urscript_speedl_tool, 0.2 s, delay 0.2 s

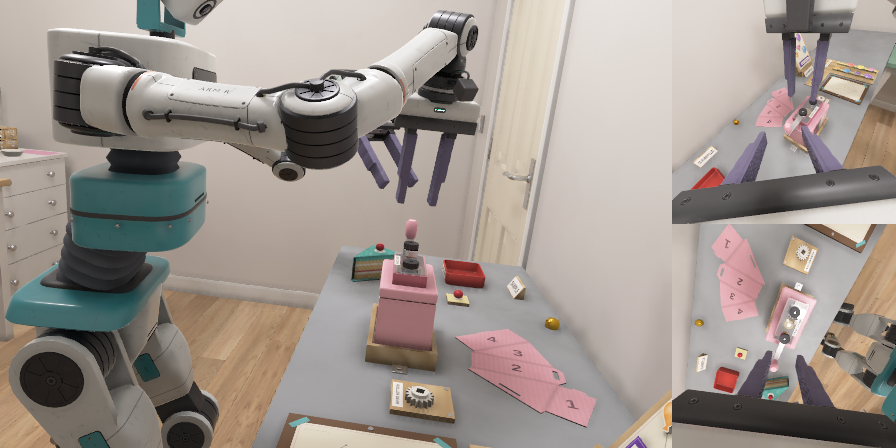R 149 145 828, -5 98 19, -100 -3 -9, 44. L 129 138 949, 43 67 -60, -81 0 -58, 64. Base. Camera 396, 2 24 97, 100 -8 0

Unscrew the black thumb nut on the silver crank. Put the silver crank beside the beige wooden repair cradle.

speedl(in_tool([0.018, -0.022, -0.009, 0.07, 0.32, 0.24]), a=5) # right
rq_move(168) # right
speedl(in_tool([0.000, 0.000, 0.000, 0.00, 0.00, 0.00]), a=5) # left
rq_move(128) # left
set_base([0.000, 0.000, 0.00])
